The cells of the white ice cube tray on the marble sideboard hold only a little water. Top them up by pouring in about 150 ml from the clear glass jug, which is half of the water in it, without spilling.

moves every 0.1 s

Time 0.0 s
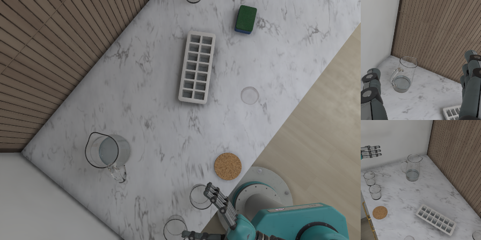C584 R510667216412511546539462584106t500436622i519562623m500562623r481562623

hold
Rt500497499i500503499m500503499r500503499
Rt500489494i500512494m500512494r500512494
Rt500479485i500522486m500522486r500522486
Rt500475480i500526481m500526481r500526481
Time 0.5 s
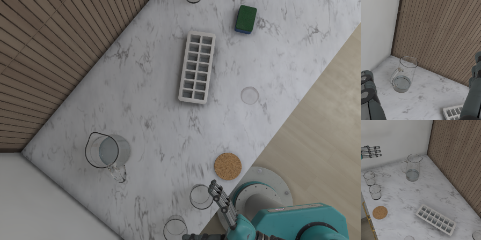C584 R510667216412511546539462584106t500424615i519577615m500577615r481577615

Rt500479481i500521483m500521483r500521483
hold
hold
hold
R500501500499500500500i500500501m500500501r500500501
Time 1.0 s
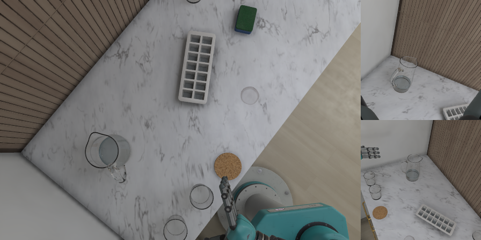C584 R510667216412511546539462584106t500407599i519593601m500593601r481593601

R497503502496500501500t500503503i500495504m500495504r500495504
R494507506492501501500t500506507i500492507m500492507r500492507
R489512510487502502500t500509509i500492506m500492506r500492506
R485516513483502503500t500508507i500491506m500491506r500491506
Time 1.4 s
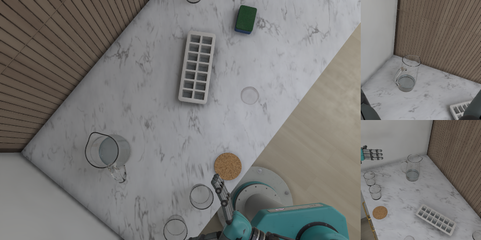C584 R508670218412515546541472587106t500412605i519584609m500584609r481584609

R481521516481502502500t500507505i500489507m500489507r500489507
R478525520482502500500t500506505i500489508m500489508r500489508
R474530524484501498500t500507506i500495504m500495504r500495504
R471535527487499496500t500509507i500495503m500495503r500495503
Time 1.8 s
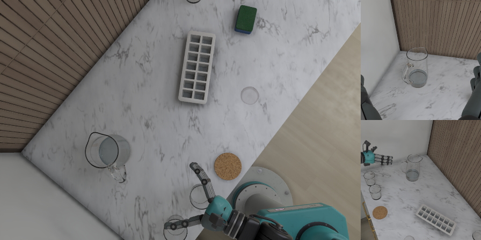C584 R499681227414526543544496590106t500420611i519573617m500573617r481573617

R470536529492496495500t500503502
R470536530495493495500t500513507i500489505m500489505r500489505
R471537530498491495500t500505503i500498502m500498502r500498502
R471537530500490496500t500509505i500498501m500498501r500498501
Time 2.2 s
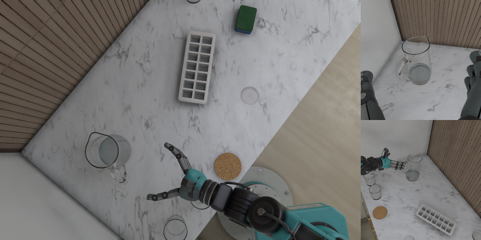C584 R486697239413536533536501593106t500429618i519566620m500566620r481566620

R471538531500489499500t500520508i500492503m500492503r500492503
R472538531500488502500t500499500i500501499m500501499r500501499
R473538531501488504500
R474537530502488506500t500491496
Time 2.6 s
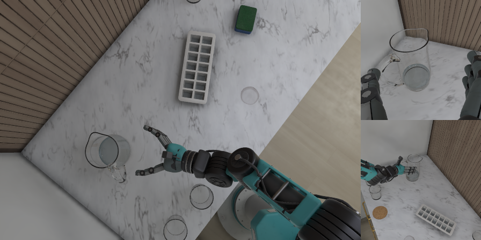C584 R474713252408535518520501598106t500434621i519566621m500566621r481566621

R479531525502490507500i500503499m500503499r500503499
R486523518501493506500
R493512509501496504500
hold
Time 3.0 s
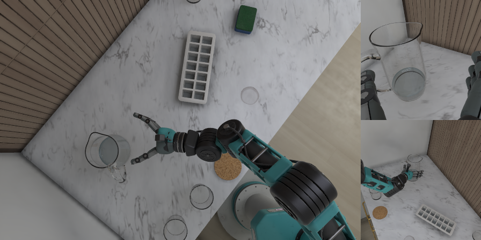C584 R467723260404527509509500600106t500430619i519569619m500569619r481569619

hold
hold
R496503498
R491506495
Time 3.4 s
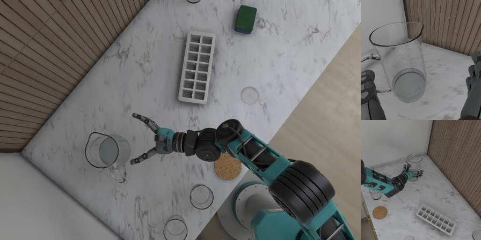C584 R466724259404526508508500600106t500430618i519569619m500569620r481569620

R485509492499499499500
R481511490
R479512490
R478512490501500500500
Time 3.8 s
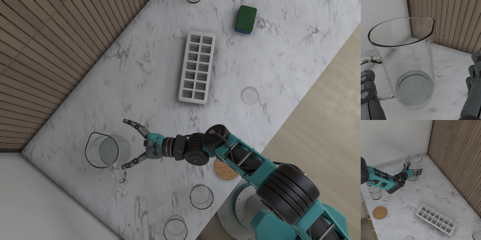C584 R458729255404527507507500600106t500430618i519569620m500569620r481569620

R478510491
R478509490
R477508491
R477507491499501501500
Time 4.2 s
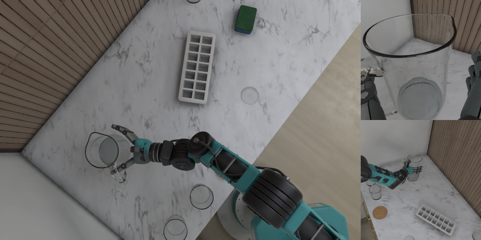C584 R448732251404527507507500600106t500430618i519569620m500569620r481569620

R481505493
R486503495500501501500
R493502498
hold
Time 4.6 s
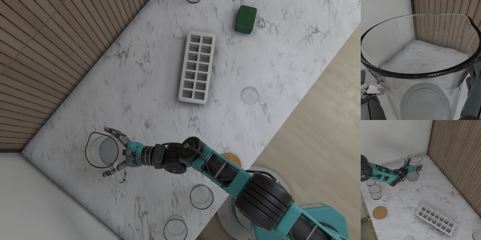C584 R443734250404526508509500600106t500430618i519569620m500569620r481569620

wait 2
Rt500507503i500497502m500497502r500497502
Rt500509504i500495503m500495503r500495503
Rt500507503i500495503m500495503r500495503
Rt500502501i500494502m500494502r500494502
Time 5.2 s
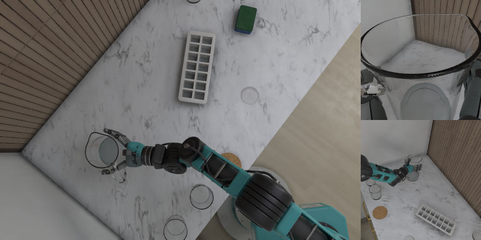C584 R443734250404526508509500600106t500437621i519565622m500565622r481565622

Ri500494501m500494501r500494501
Rt500500501
Rt500502500i500495500m500495500r500495500
Rt500503500i500495500m500495500r500495500
Rt500504500i500495500m500495500r500499500
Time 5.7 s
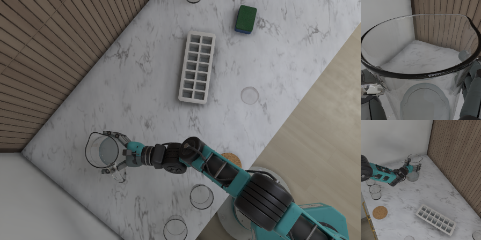C584 R443734250404526508509500600104t500438622i519557623m500557623r481558623

Rt500505500i500495500m500495500
Rt500505500i500495500m500500501
Ri500500501
Rt500504499i500500501
Rt500504500
Ri500499500m500501500
Rt500505502i500497501m500497501r500495502
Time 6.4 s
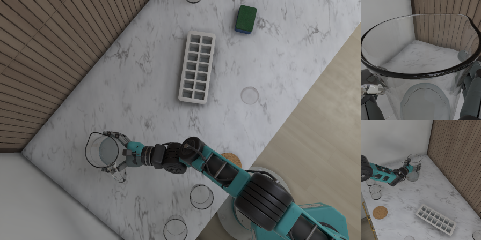C584 R443734250404526508509500600096t500446622i519555623m500557624r481558623

Rt500520502i500488502m500489502r500486503
Rt500536500i500479503m500480503r500478504
Rt500541497i500477502m500478503r500476503
Ri500477502r500476503
hold
Rm500478503
hold
R500497499
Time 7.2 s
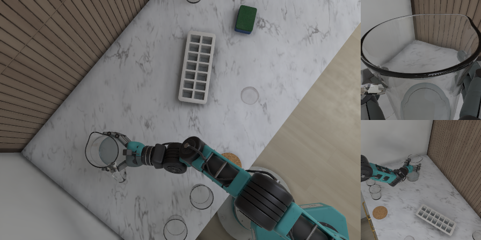C584 R443734250404526508508500600092t500448623i519554624m500555624r481557623

R500492499
R502486504
R506480512501501501500
R512480522501502501500
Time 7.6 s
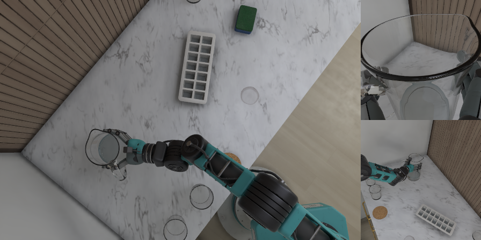C584 R445729253404526509509500600092t500448623i519554624m500555624r481557623

R518479528500502500500
R523480536499503500500
R526483541498504499500
R529488544495506497500
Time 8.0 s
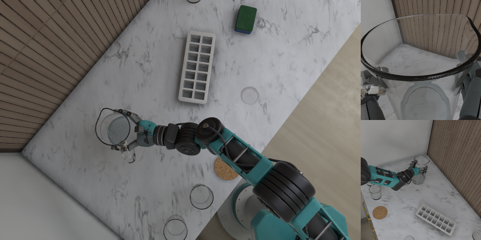C584 R453723266405527512513501599092t500448623i519554624m500555624r481557623

R531490545491507496500
R530494541488509495500
R528496537486510494500
R525497530485510494500
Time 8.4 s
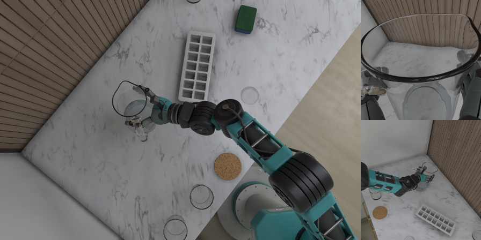C584 R466721284409536519526515595092t500448623i519554624m500555624r481557623

R523499527484510494500
R520500523484510495500
R518500522484511496500
R517501519484512497500
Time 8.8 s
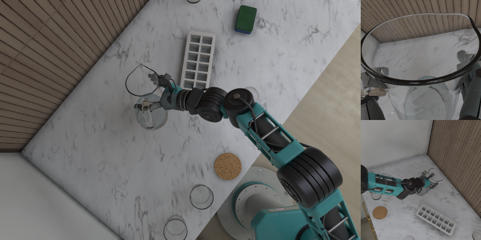C584 R475723295416549523543535583092t500448623i519554624m500555624r481557623

R517501518484512498500
R516502517484512499500
R516502517484513499500
R516503516484513500500
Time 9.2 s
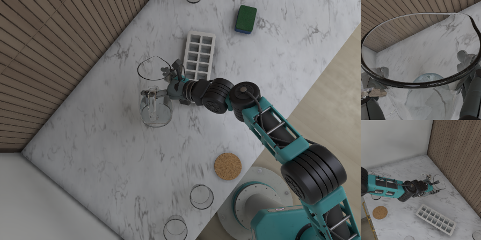C584 R482725303421556527558551564092t500449623i519554623m500556624r481557623

R515504516484513501500i500476502m500477503r500475503
R514505516484513502500
R515505516485513503500
R516506517485514503500
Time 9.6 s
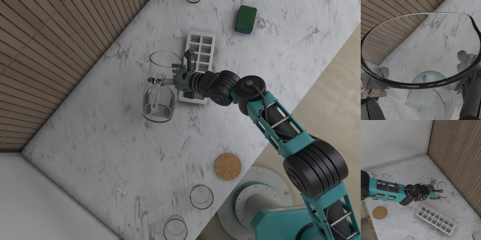C584 R488728310425559530566563540092t500449623i519554623m500556624r481557623

R516508518485514504500
R516510519486514505500
R518512521486514505500
R517511519487514506500
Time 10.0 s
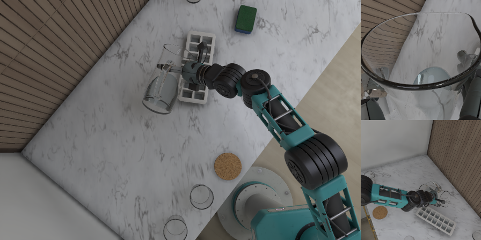C584 R495733319429561535568572513092t500449623i519554623m500556624r481557623

R516512518488513506500
R514510516490512506500
R513510515491510506500
R511508512493508506500
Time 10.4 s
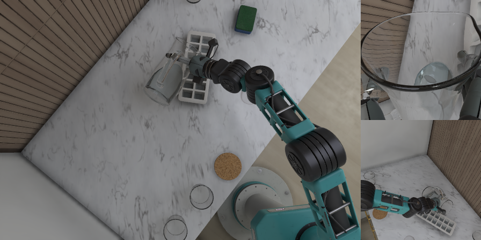C584 R501739326431560539563577493092t500449623i519554623m500556624r481558623

R510506510494507506500
R507504507494506505500t500538497i500474502m500476503
R506503505495504504500
R504500503497502503500
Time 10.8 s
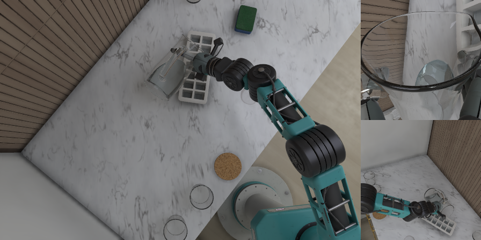C584 R504742329431559542559579485092t500449623i519554623m500556624r481558623

hold
hold
hold
hold
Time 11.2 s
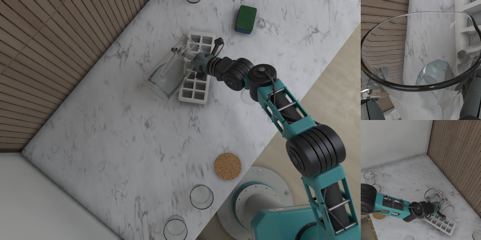C584 R504742329431559542559579485092t500449623i519554623m500556624r481558623

hold
hold
hold
hold
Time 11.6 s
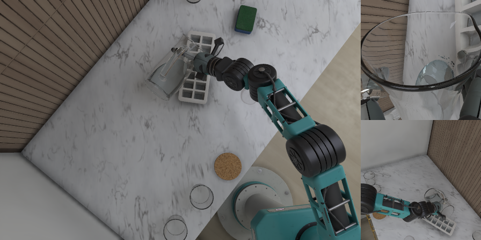C584 R504742329431559542559579485092t500449623i519554623m500556624r481558623

hold
hold
hold
hold
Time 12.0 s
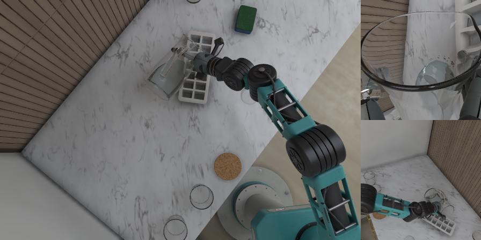C584 R504742329431559542559579485092t500449623i519554623m500556624r481558623

hold
hold
hold
hold
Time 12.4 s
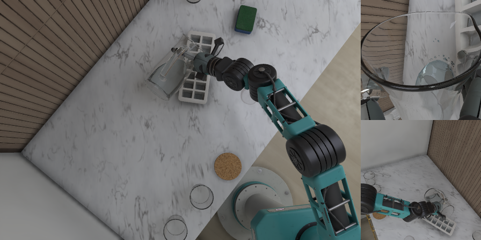C584 R504742329431559542559579485092t500449623i519554623m500556624r481558623

hold
hold
hold
hold
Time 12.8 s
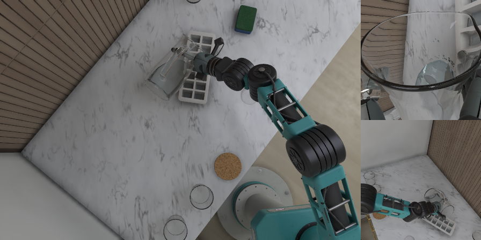C584 R504742329431559542559579485092t500449623i519554623m500556624r481558623

hold
hold
hold
hold
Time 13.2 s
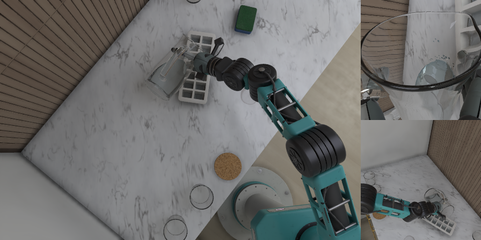C584 R504742329431559542559579485092t500449623i519554623m500556624r481558623

hold
hold
hold
hold
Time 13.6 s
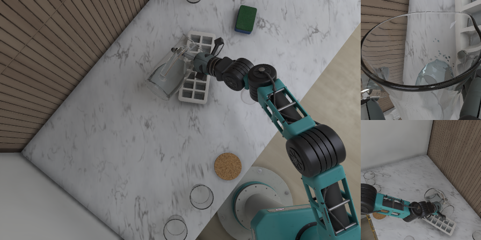C584 R504742329431559542559579485092t500449623i519554623m500556624r481558623

hold
hold
hold
hold
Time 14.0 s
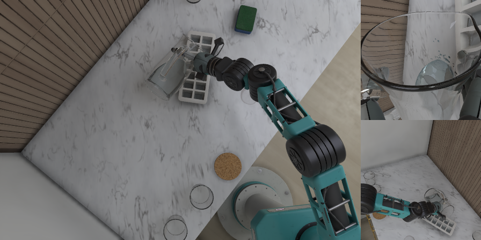C584 R504742329431559542559579485092t500449623i519554623m500556624r481558623

hold
hold
hold
Rt500537497i500473502m500475503
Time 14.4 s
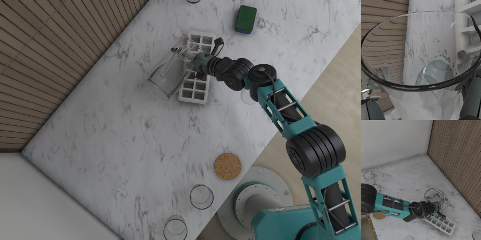C584 R504742329431559542559579485092t500449623i519554623m500556624r481558623

hold
hold
hold
hold
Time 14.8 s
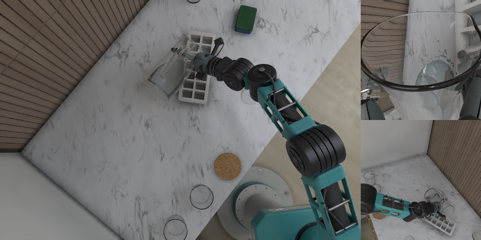C584 R504742329431559542559579485092t500449623i519554623m500556624r481557623

hold
hold
hold
hold
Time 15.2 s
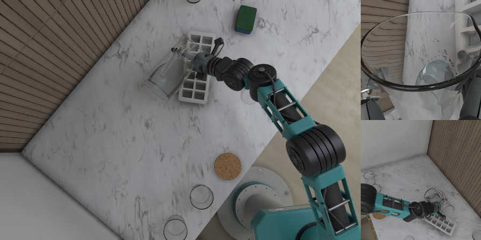C584 R504742329431559542559579485092t500449623i519554623m500556624r481557623

hold
hold
hold
hold
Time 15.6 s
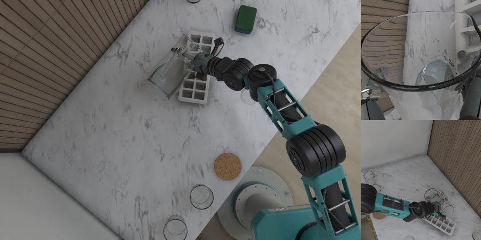C584 R504742329431559542559579485092t500449623i519554623m500556624r481557623

hold
hold
hold
hold
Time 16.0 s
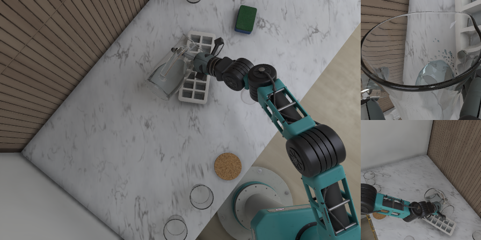C584 R504742329431559542559579485092t500449623i519554623m500556624r481557623

hold
hold
hold
hold
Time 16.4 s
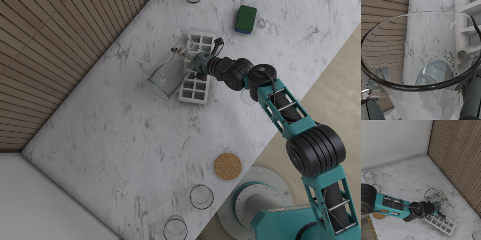C584 R504742329431559542559579485092t500449623i519554623m500556624r481557623

hold
hold
hold
hold
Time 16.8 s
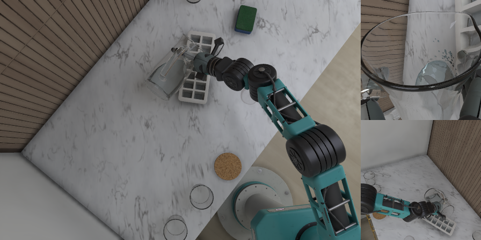C584 R504742329431559542559579485092t500449623i519554623m500556624r481557623

hold
Ri500472502
hold
hold
